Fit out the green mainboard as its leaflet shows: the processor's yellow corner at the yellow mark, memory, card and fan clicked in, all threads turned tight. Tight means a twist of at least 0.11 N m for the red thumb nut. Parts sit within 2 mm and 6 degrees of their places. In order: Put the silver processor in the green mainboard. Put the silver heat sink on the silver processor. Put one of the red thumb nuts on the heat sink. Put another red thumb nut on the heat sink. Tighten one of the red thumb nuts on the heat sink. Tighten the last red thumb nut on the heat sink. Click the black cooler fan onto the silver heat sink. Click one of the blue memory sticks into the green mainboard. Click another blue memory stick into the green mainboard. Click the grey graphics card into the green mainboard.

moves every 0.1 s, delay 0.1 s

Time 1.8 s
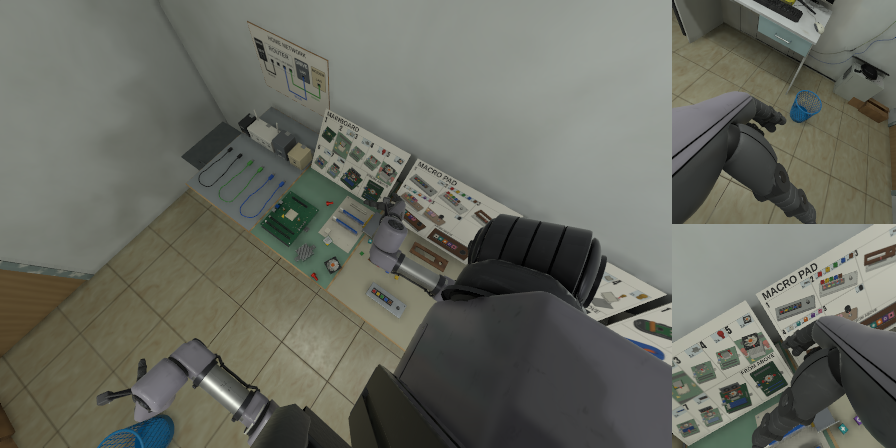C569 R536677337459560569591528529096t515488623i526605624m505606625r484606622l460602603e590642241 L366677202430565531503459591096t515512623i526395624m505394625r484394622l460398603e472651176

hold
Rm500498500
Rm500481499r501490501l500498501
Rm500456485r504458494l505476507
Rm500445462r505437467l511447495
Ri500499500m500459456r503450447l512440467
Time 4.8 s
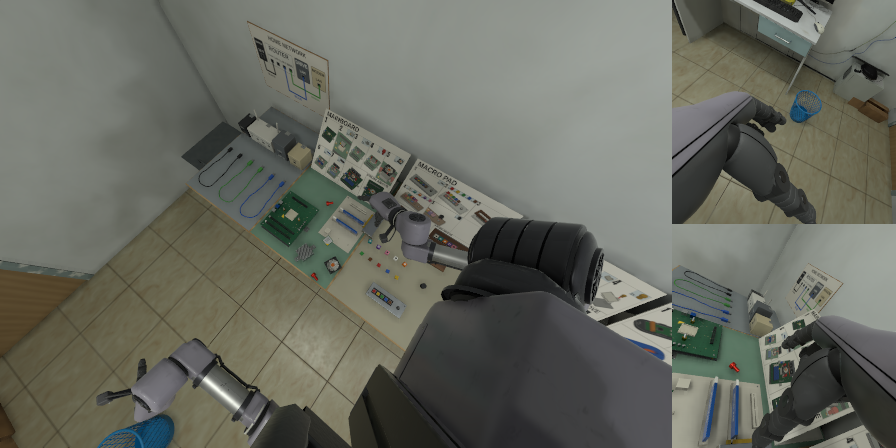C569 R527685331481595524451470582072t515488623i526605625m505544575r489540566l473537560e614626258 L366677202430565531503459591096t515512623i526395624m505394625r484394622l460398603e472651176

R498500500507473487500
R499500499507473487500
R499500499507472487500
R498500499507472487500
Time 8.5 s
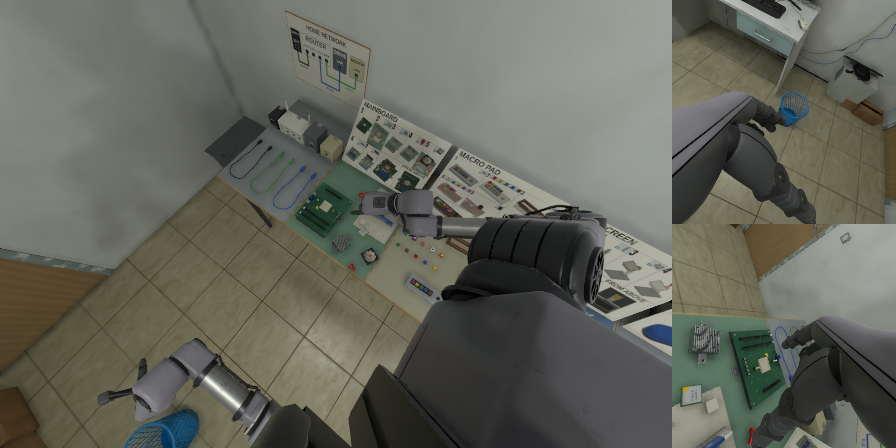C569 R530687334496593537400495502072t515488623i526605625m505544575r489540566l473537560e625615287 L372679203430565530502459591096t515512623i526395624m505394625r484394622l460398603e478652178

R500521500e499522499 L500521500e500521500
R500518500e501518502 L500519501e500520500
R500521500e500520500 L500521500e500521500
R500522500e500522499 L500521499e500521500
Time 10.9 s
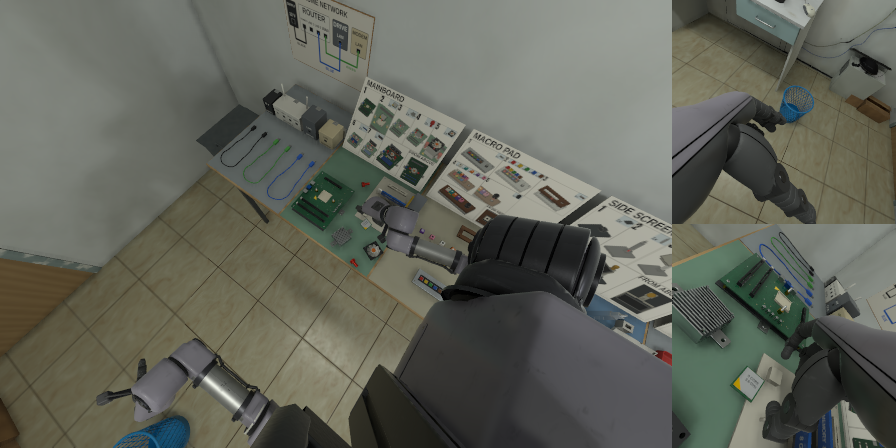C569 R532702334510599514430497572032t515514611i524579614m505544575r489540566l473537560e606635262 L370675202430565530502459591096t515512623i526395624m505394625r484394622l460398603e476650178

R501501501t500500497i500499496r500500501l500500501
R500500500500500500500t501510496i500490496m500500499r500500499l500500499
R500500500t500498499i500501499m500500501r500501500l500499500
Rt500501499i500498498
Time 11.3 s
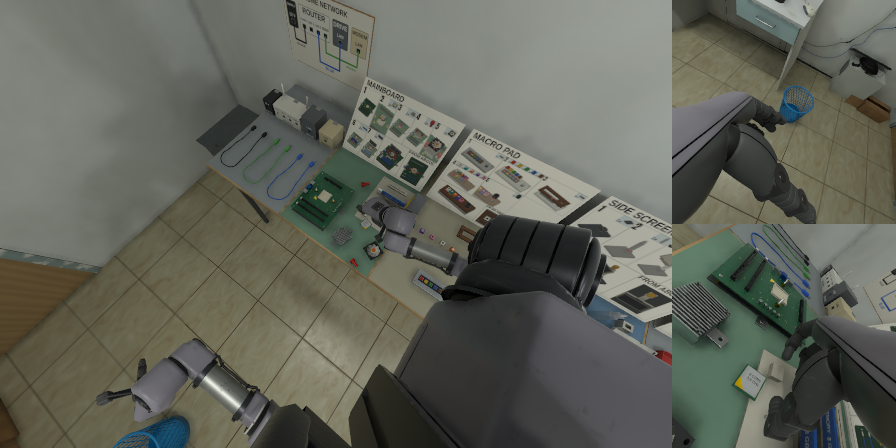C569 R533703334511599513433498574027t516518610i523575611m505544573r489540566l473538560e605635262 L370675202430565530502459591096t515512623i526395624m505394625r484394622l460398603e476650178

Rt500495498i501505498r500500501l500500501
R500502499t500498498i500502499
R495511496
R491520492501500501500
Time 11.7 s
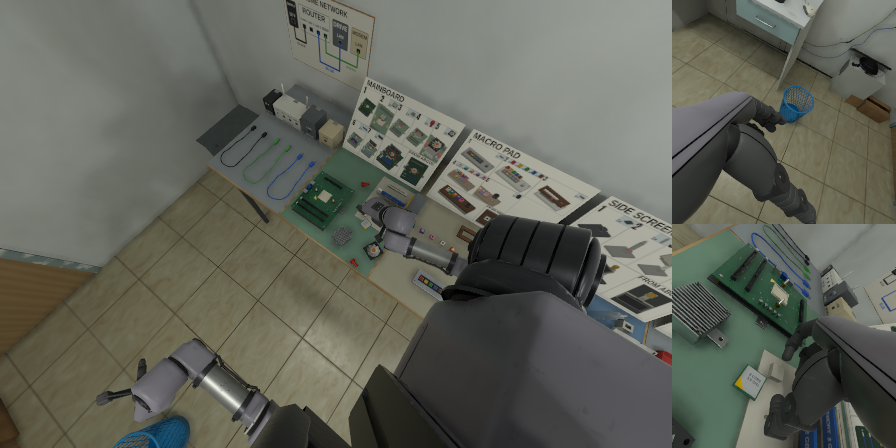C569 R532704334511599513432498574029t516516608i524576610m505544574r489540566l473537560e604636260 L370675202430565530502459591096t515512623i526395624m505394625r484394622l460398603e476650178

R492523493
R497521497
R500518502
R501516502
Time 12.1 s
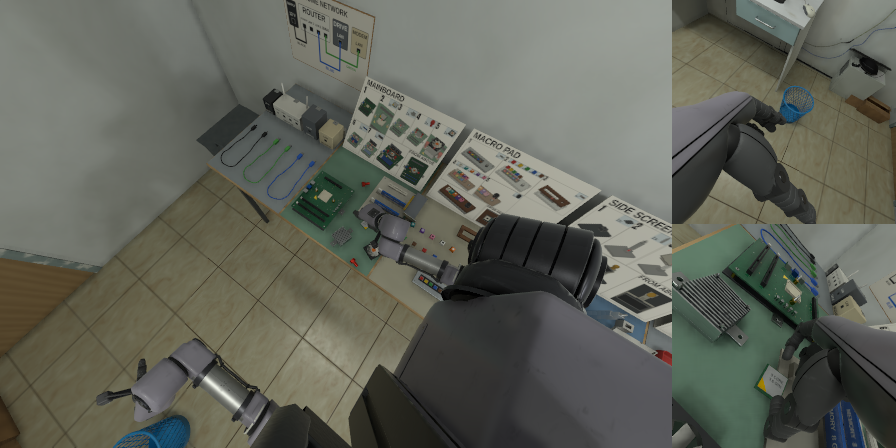C569 R530713332510599514432497574029t516516608i524577610m505544574r489540566l473537560e598640257 L370675202430565530502459591096t515512623i526395624m505394625r484394622l460398603e476650178

R501510501
hold
hold
hold
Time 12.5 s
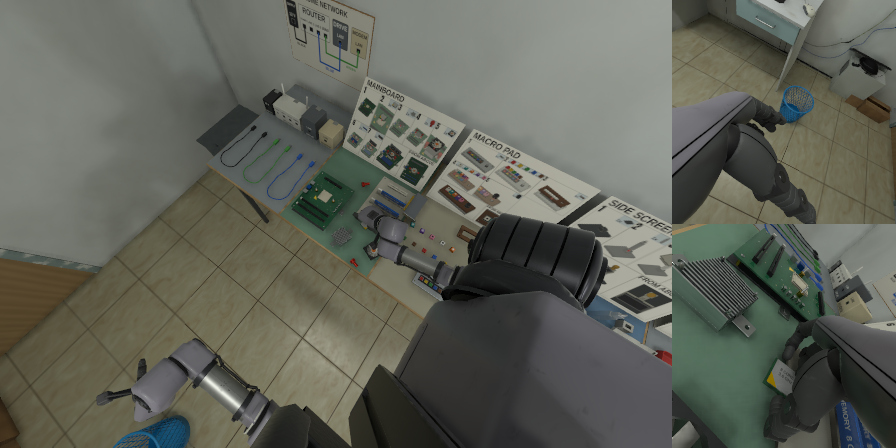C569 R530717333510599514432497574029t516516608i524577610m505544574r489540566l473537560e597640257 L370675202430565530502459591096t515512623i526395624m505394625r484394622l460398603e476650178

Rt500501500i500498500
Rt500504500i500495500
hold
Rt500505500i500495500
Rt500505500i500495500
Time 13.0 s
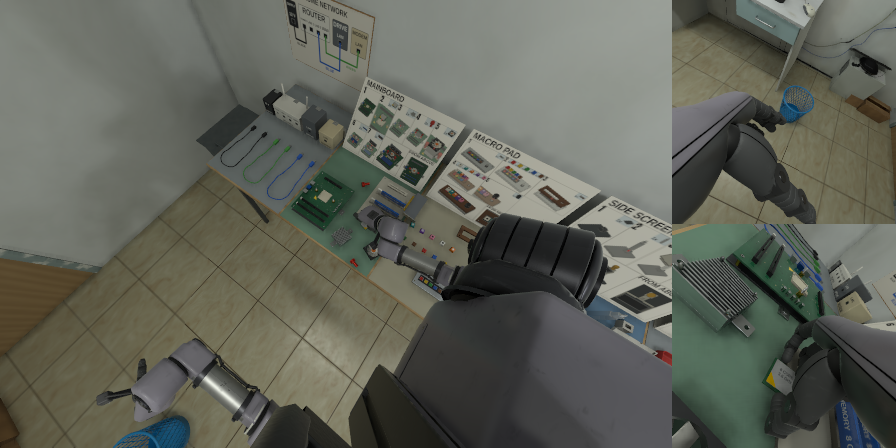C569 R530717333510599514432497574024t516519608i523572610m505544574r489540566l473537560e597640257 L370675202430565530502459591096t515512623i526395624m505394625r484394622l460398603e476650178

Ri500495500
Rt500499500i500499500
Rt500501499i500497498m500500499r500500499l500500499
Rt501504498i500495497m500500497r500500497l500500497
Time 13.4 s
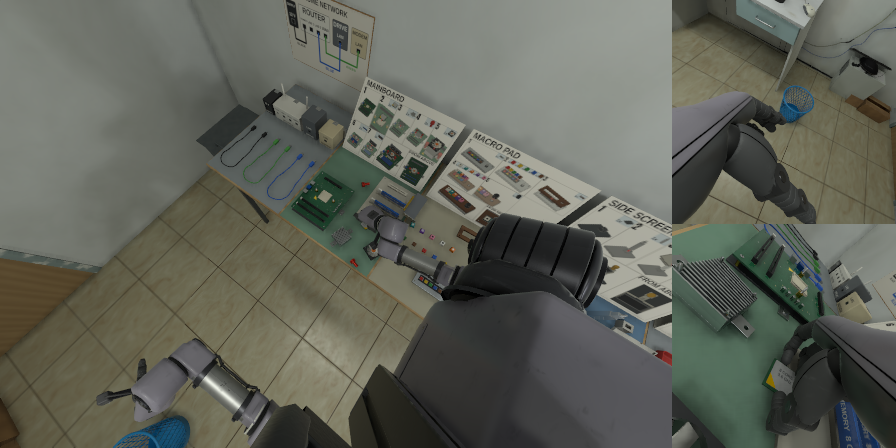C569 R530717333510599514432497574021t515521609i523569610m505544574r489540566l473538560e597640257 L370675202430565530502459591096t515512623i526395624m505394625r484394622l460398603e476650178

Rt501505499
Rt501507499i500494499m500500497r500500497l500500497
Rm500500497r500500497l500500498
Rm500500497r500500497l500500498
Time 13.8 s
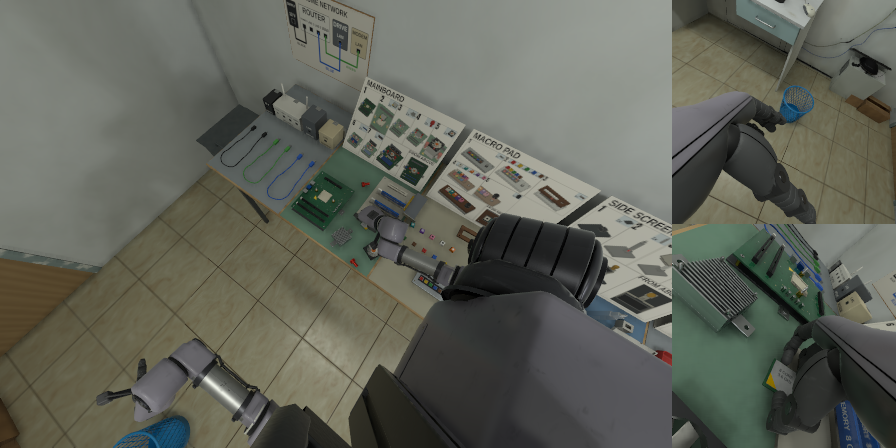C569 R530717333510599514432497574020t515521609i523568609m505544571r489540563l473538556e597640257 L370675202430565530502459591096t515512623i526395624m505394625r484394622l460398603e476650178

Rm500500497r500500497l500500498
hold
R500500500t501507498m500500497r500501497l500501498
R500495499
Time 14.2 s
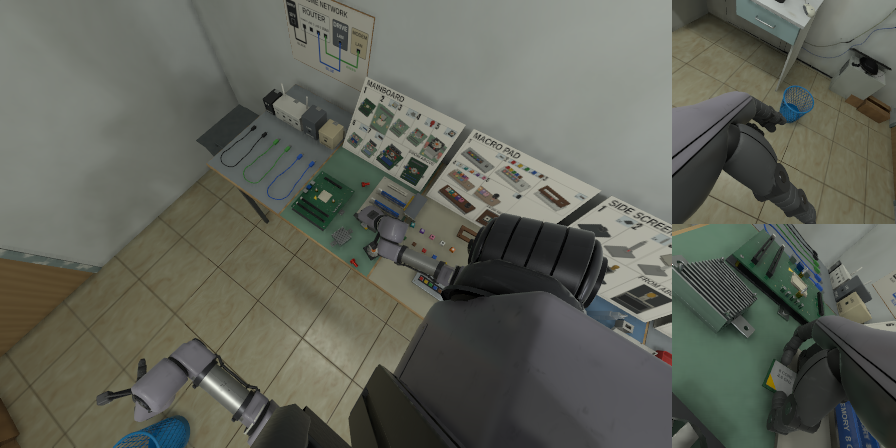C569 R530716333510599514432497574020t515521609i523568610m505544567r489540559l473538554e597640257 L370675202430565530502459591096t515512623i526395624m505394625r484394622l460398603e476650178

R500490499500499500500m500500497r500501498l500501498
R499487499t502507498i500493498m500500497r500501498l500501498
R499487500500500500500
R499487500500501500500
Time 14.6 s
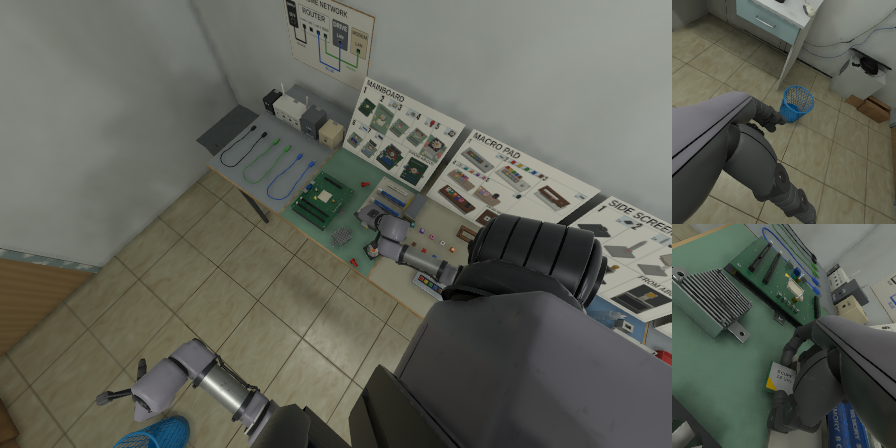C569 R530712332510599514432497573019t515522609i523568611m505544563r488542556l472539551e599639257 L370675202430565530502459591096t515512623i526395624m505394625r484394622l460398603e476650178

R498487501500502500500
R493484504500507501500
R486481509500513502500
R479479515500520502500
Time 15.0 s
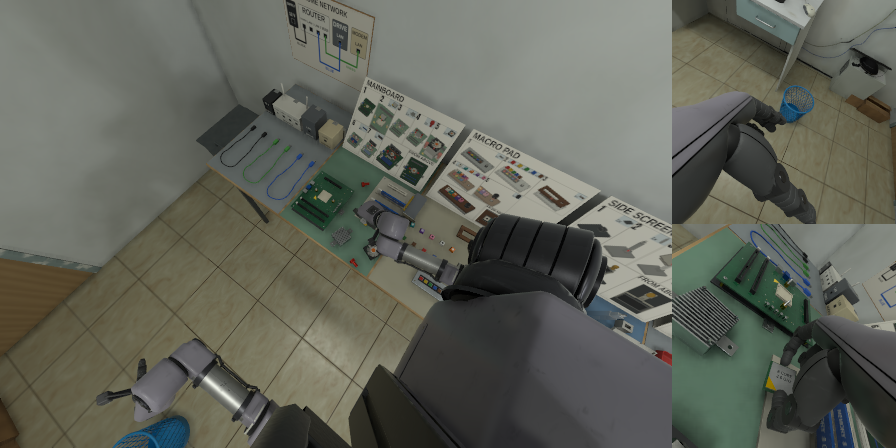C569 R527705334510599512440496580019t515522609i523568611m505544563r488542556l472539551e597640257 L370675202430565530502459591096t515512623i526395624m505394625r484394622l460398603e476650178

R472478519499526503500
R469484521499529504500
R469491523499531503500
R469496523499531503500
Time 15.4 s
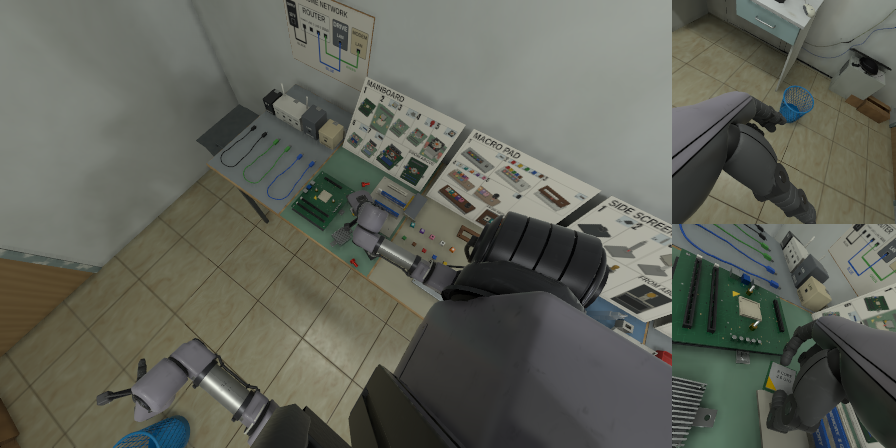C569 R516698341508599508472495596019t515522609i523568611m505544563r488542556l472539551e582647258 L370675202430564530502459591096t515512623i526395624m505394625r484394622l460398603e476650178

R468498523500531503500
R468500523500532504500
R468501522500532504500
R469504522499531503500
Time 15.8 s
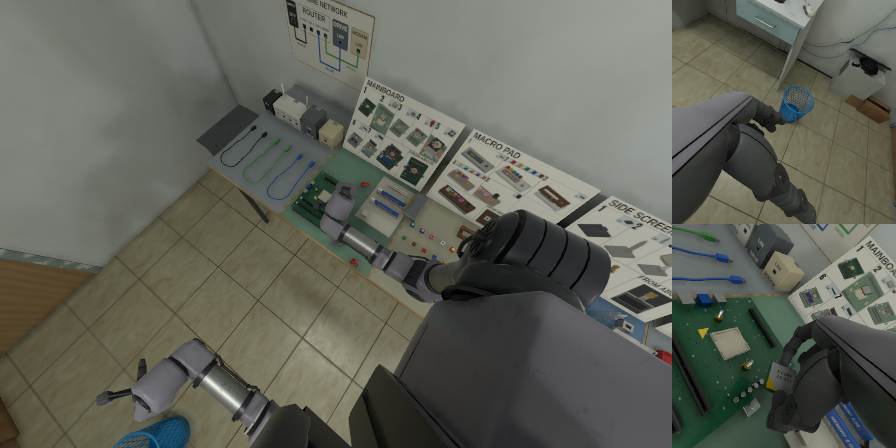C569 R501698352505600503526496597019t515522609i523568611m505544563r488542556l472539551e550650269 L370675202430564530502459591096t515512623i526395624m505394625r484394622l460398603e476650178

R470508522499530503500
R472513521499528503500
R477516516500523503500
R487518509500514502500
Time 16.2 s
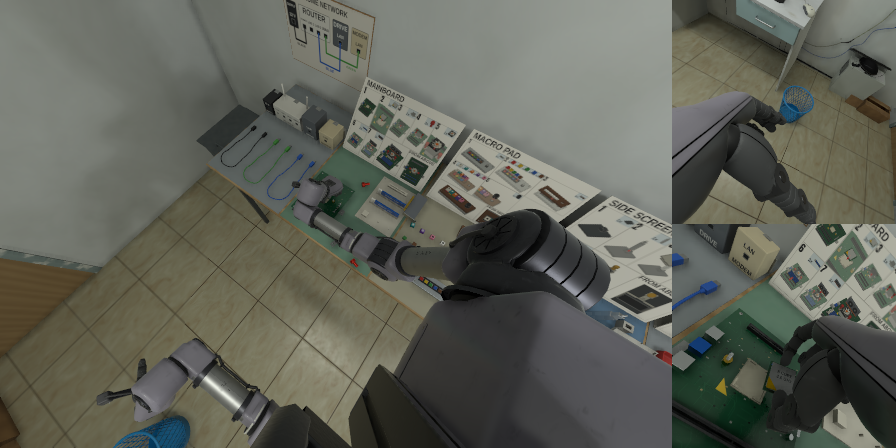C569 R490702360501600500559499581019t515522609i523568611m505544563r488542556l472539551e533646280 L370675202430564530502459591096t515512623i526395624m505394625r484394622l460398603e476650178

R495518504500506501500
R500511501
R501504500500500500500
hold
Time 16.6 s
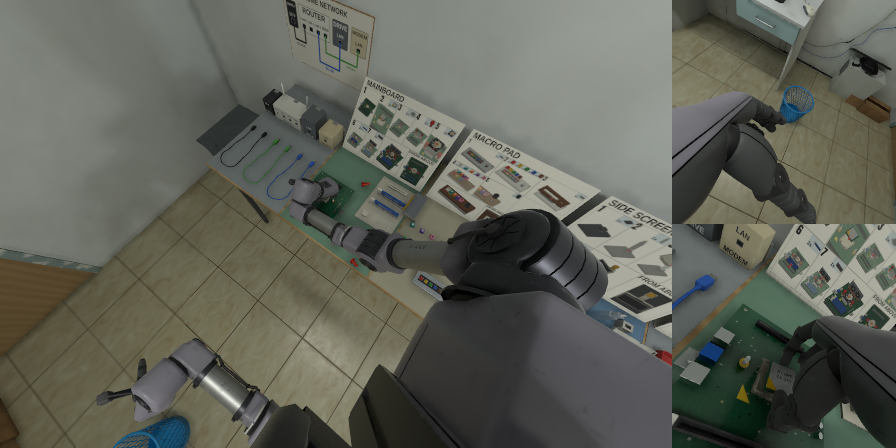C569 R487708362500600500566500575019t515522609i523568611m505544563r488542556l472539551e526642285 L370675202430565530502459591096t515512623i526395624m505394625r484394622l460398603e476650178

R500500500
hold
R500501500504501502500
R500502500508501504500
R501503499511501505500
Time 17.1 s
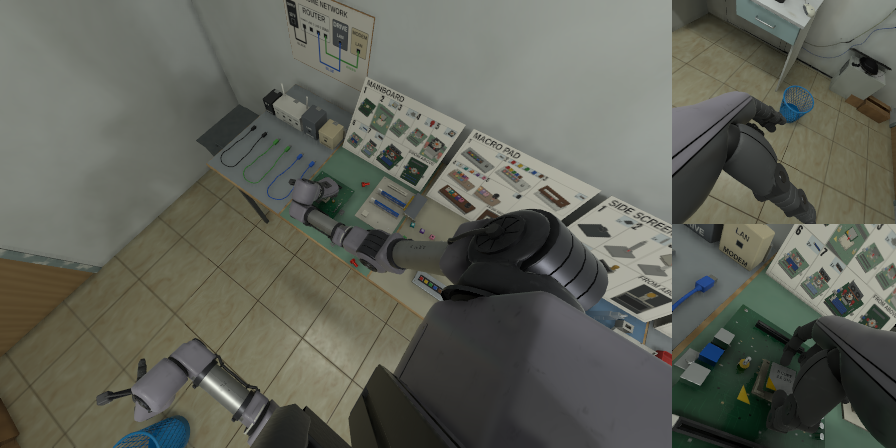C569 R487708362498600504567498574019t515522609i523568611m505544563r488542556l472539551e527643283 L370675202430565530502459591096t515512623i526395624m505394625r484394622l460398603e476650178

R501503500512501506500
R500502500511501505500
R500502500508501504500
R500504500504501502500
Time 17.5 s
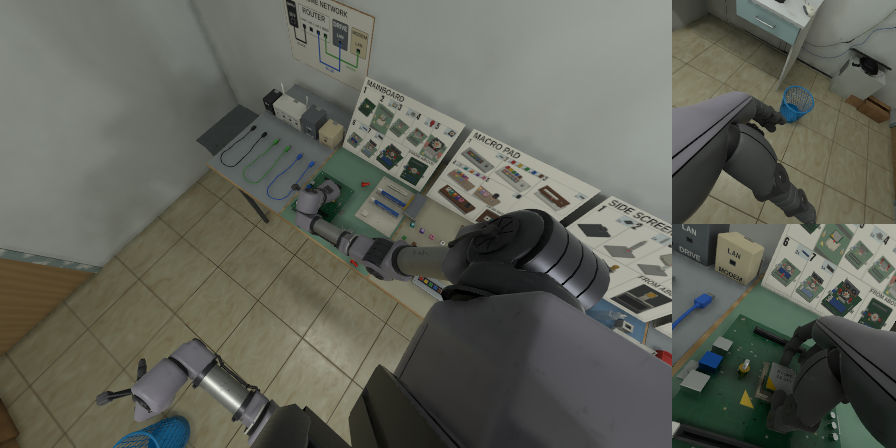C569 R487709363492598519568492573019t515522609i523568611m505544563r488542556l472539551e530645279 L370675202430565530502459591096t515512623i526395624m505394625r484394622l460398603e476650178

R500505501502501501500
hold
hold
R500500499
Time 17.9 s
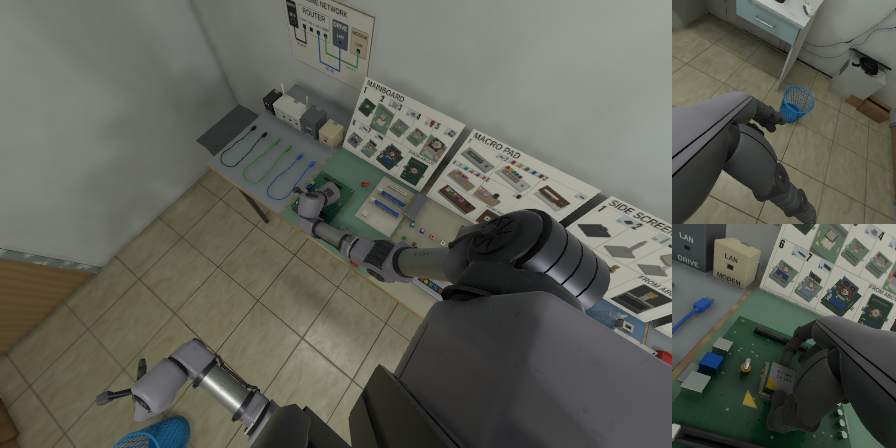C569 R487711363490597523569491571019t516522609i523568611m505544563r488542556l472539551e531646279 L370675202430565530502459591096t515512623i526395624m505394625r484394622l460398603e476650178

R500500498
R500500498
R501500498
R501501499498500500500i500492496m500501500r500501500l500501499
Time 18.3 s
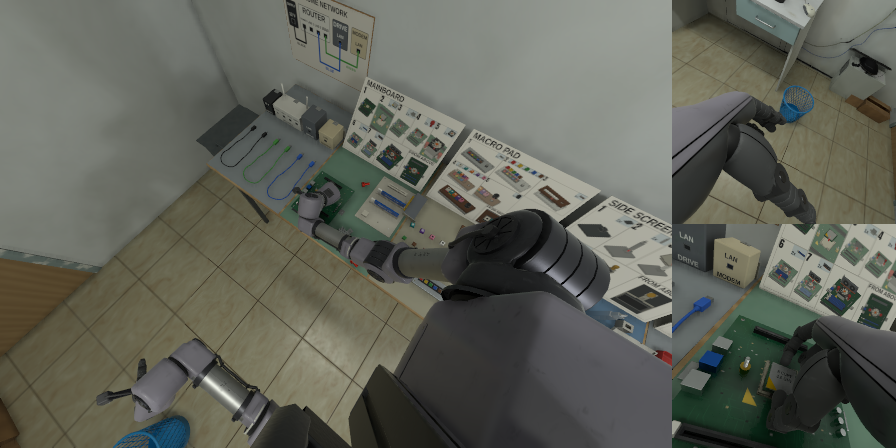C569 R487711362490597523569491571019t516522609i523568611m505544563r488542556l472539551e531646278 L370675202430565530502459591096t515512623i526395624m505394625r484394622l460398603e476650178

R500502500496500499500
R500502500494500499500
R500501500494500499500
R500502500494500499500
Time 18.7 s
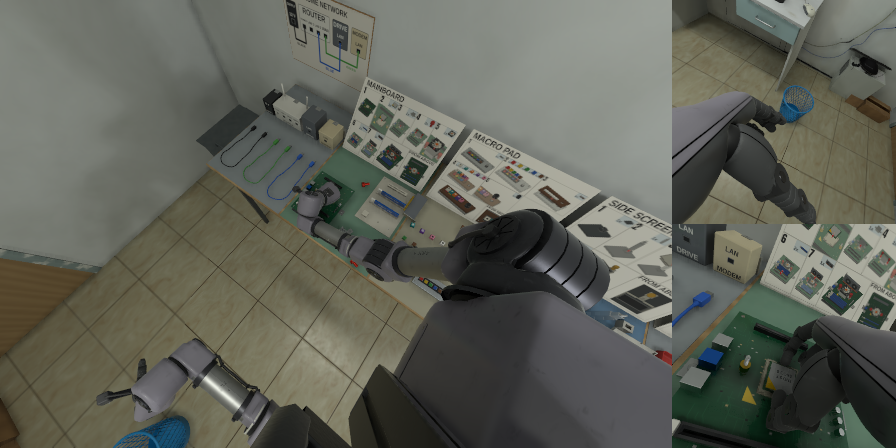C569 R487711362490598517569495572019t516522609i523568610m505545563r488543556l472540550e530645280 L370675202430565530502459591096t515512623i526395624m505394625r484394622l460398603e476650178

R500502501495500499500
hold
hold
hold
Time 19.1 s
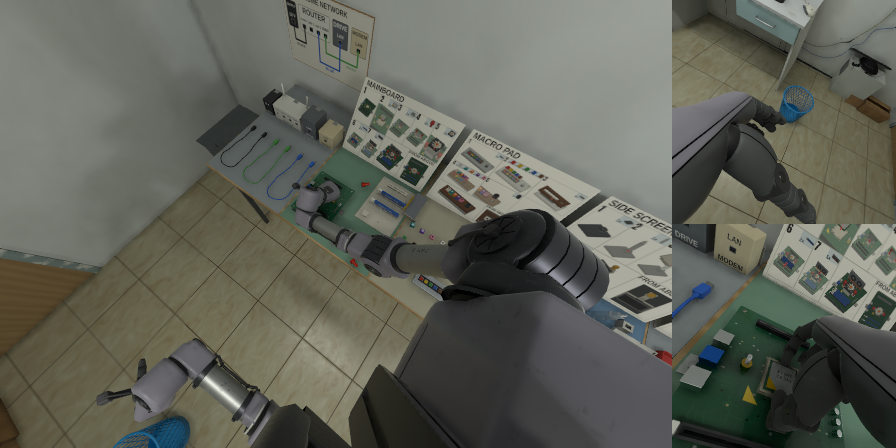C569 R487712362491599511569498572019t516522609i523568610m505545563r488543556l472540550e529644282 L370675202430565530502459591096t515512623i526395624m505394625r484394622l460398603e476650178

Rt500503499i500496498
Rt500500499i500499500
Rt500499500i500501500
hold
Rt500498500i500502500
Ri500502500
Rt500494501i500505500m500500501
Rt500494500i501506500m500499505r500498505l500499504
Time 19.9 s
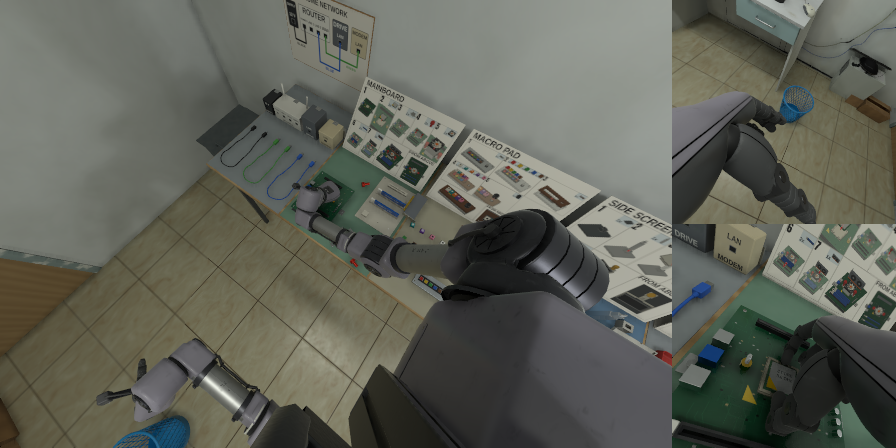C569 R487712362491599511569498572022t516520608i523570610m505545563r488543556l472540550e529644282 L370675202430565530502459591096t515512623i526395624m505394625r484394622l460398603e476650178

Rm500500506r500497506l501497505
Rt500498500m500500506r500497507l501498506
Rt500501500i500501499m500500506r500499505l500499505
Rt500502500m500499505r500500504l500500504
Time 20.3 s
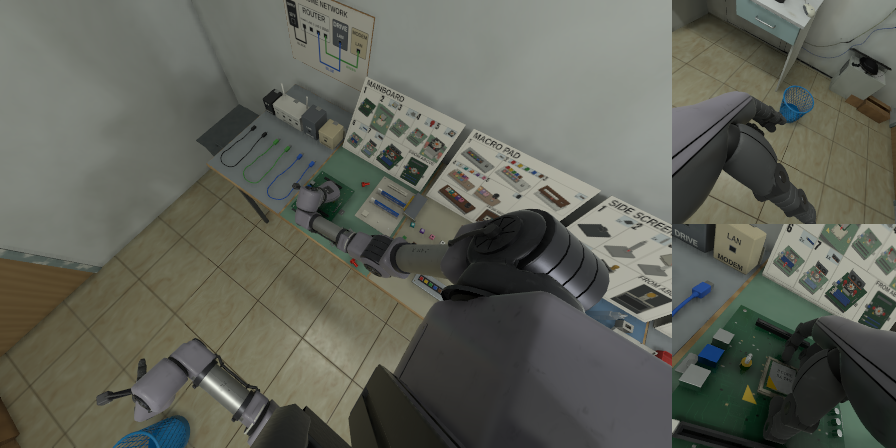C569 R487712362491599511569498572030t516515609i524576610m505544571r489540564l473538557e529644282 L370675202430565530502459591096t515512623i526395624m505394625r484394622l460398603e476650178

hold
R500499500
R500498500
R500497500
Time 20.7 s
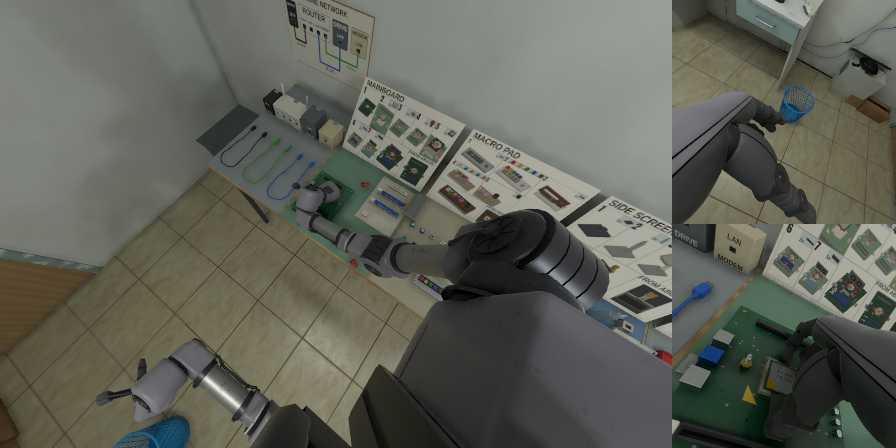C569 R487711362491599511569498572028t516517608i524576609m505543574r489540566l473538559e529644282 L370675202430565530502459591096t515512623i526395624m505394625r484394622l460398603e476650178

R500493500
R500487500
R500484500
R500484500
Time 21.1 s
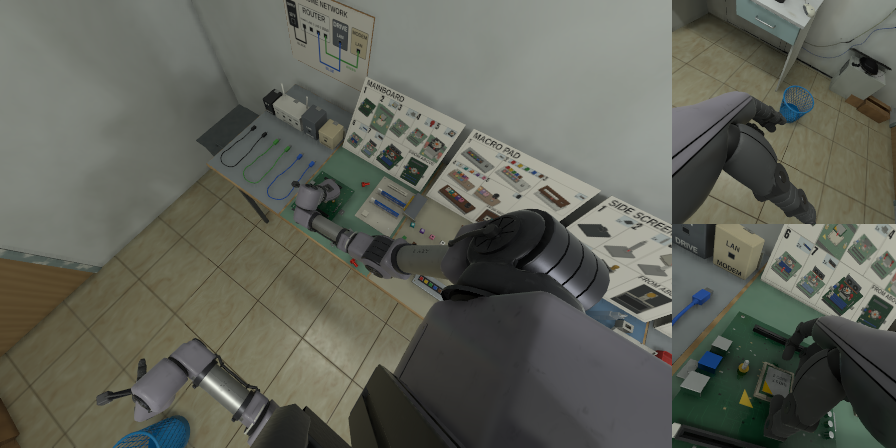C569 R487707362491599511569498572028t516517608i524576609m505543574r489540566l473538559e530645281 L370675202430565530502459591096t515512623i526395624m505394625r484394622l460398603e476650178

R500488500
R500494500
hold
hold
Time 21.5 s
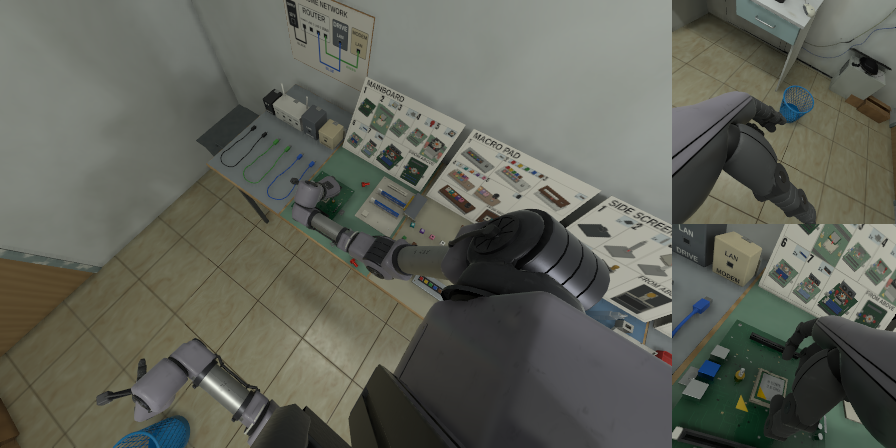C569 R487703362491599511569498572028t516517608i524576609m505543574r489540566l473538559e531645280 L370675202430565530502459591096t515512623i526395624m505394625r484394622l460398603e476650178

Ri500500501
Rt500499504i500503506m500500505
Rt500492511i501512513m500504522
Rt499481515i502522514m500525543
Rt500474510i502521508m500549543
Rt500481503i501515501m500550527
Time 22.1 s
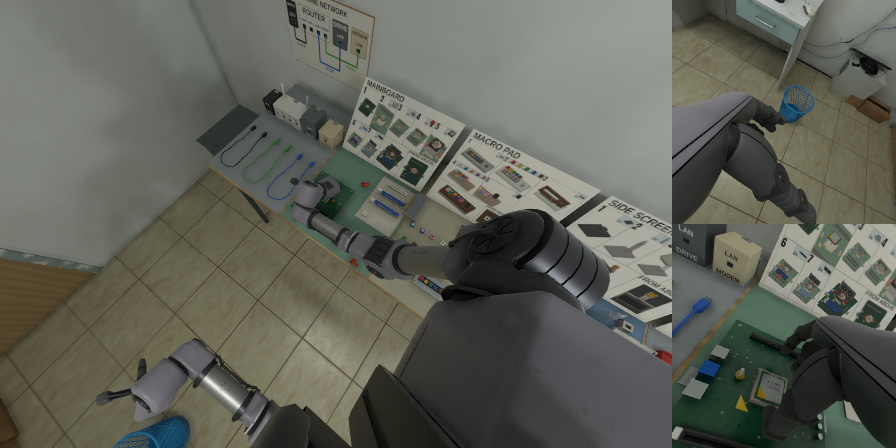C569 R487703362491599511569498572070t515498624i525599625m505566617r489540566l473538559e530645280 L370675202430565530502459591096t515512623i526395624m505394625r484394622l460398603e476650178

Rm500536507
Rt500496499m500520500
Rm500510500
Rt500499500
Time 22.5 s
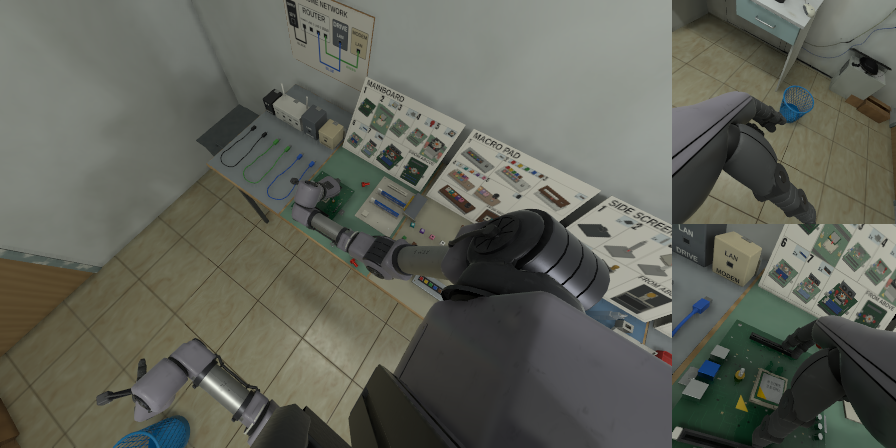C569 R487703362491599511569498572096t515488623i526605624m505604625r489540566l473538559e530645280 L370675202430565530502459591096t515512623i526395624m505394625r484394622l460398603e476650178

hold
R501499499500499500500t500502501i499494501m500498500
R504497494499493502500t500505501i499491501m500494500
R507494487499487503500t500508501i499492501m500491500
R512492480500481505500t500507501i499494500m500490500
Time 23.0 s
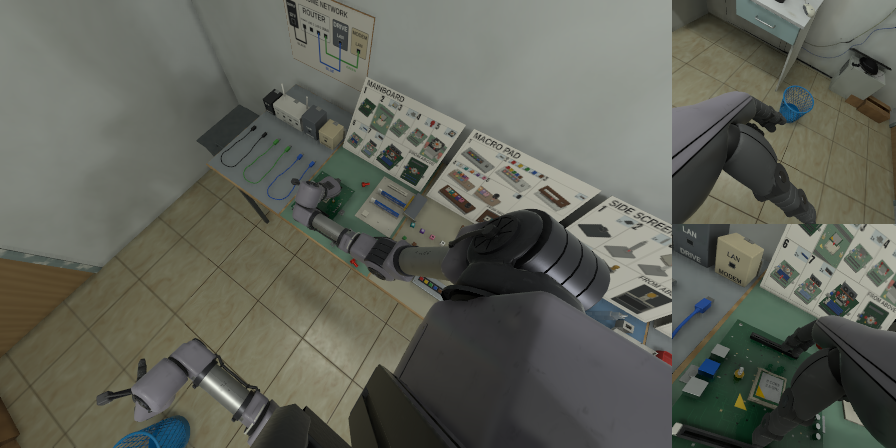C569 R488703361490599510566499575096t515490624i525599625m505604625r489540566l473538559e533646279 L370675202430564530502459591096t515512623i526395624m505394625r484394622l460398603e476650178

R514491475500476507500t500506500i499495500m500495500
R517492473500473508500t500505500m500495500
R517494472500471508500t500505500i500498500m500496500
R516497472500471508500i500498500m500498500
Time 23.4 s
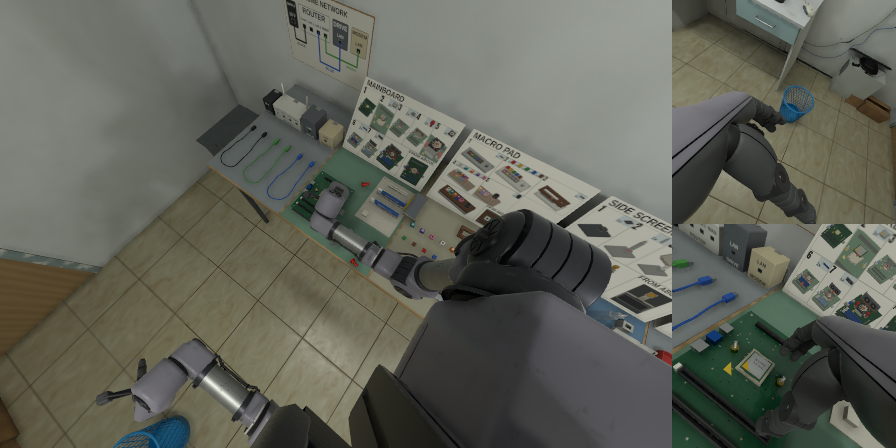C569 R494699350477597504532504595078t515500624i525592625m505594625r489540566l473538559e558651264 L370675202430565530502459591096t515512623i526395624m505394625r484394622l460398603e476650178

R516500473500472508500t500507501i500496501m500497500r500500498l500500499
R516501473500472508500t500501500i500500501m500499500r500500501l500500501
R516501473499471508500i500501500r500500501
R515501474499472508500l500500501
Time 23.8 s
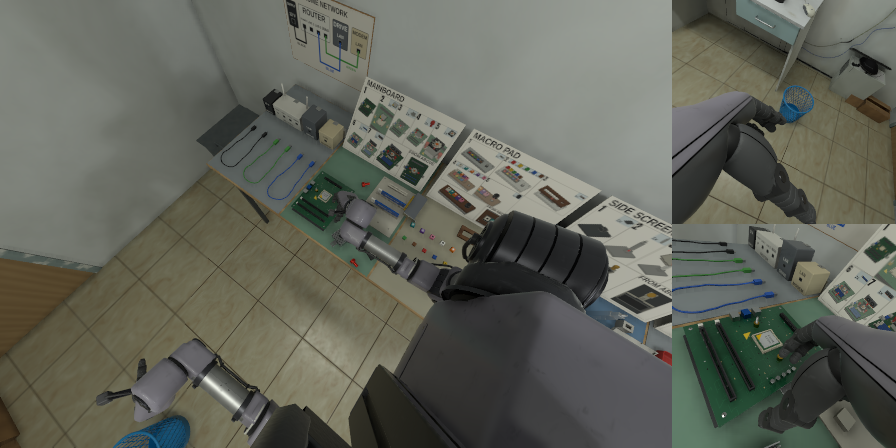C569 R501698337467594492490505599072t515504625i524590626m505591625r489540566l473538559e581647260 L370675202430565530502459591096t515512623i526395624m505394625r484394622l460398603e476650178

R515501474499472508500
R514501475499474508500
R513501478499477507500
R510501484499483505500
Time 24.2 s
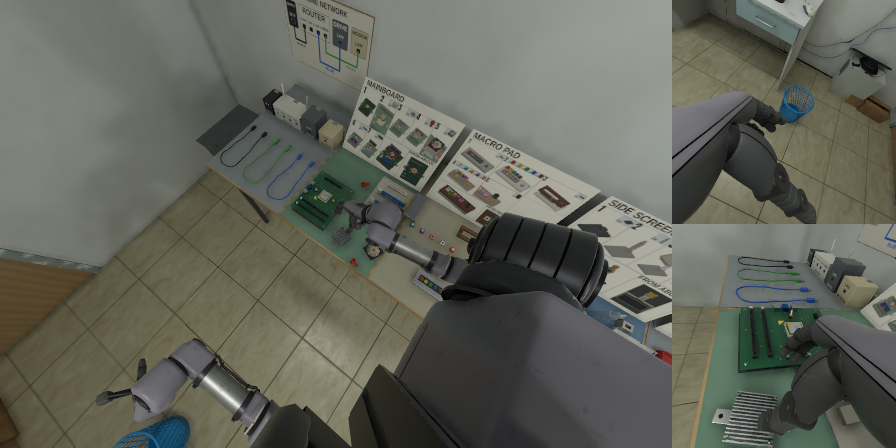C569 R506698326463591479455503589074t515502624i525591626m505591625r489540566l473538560e596641262 L370675202430565530502459591096t515512623i526395624m505394625r484394622l460398603e476650178

R506500491499489503500
R503501496499494502500
R501501499
hold
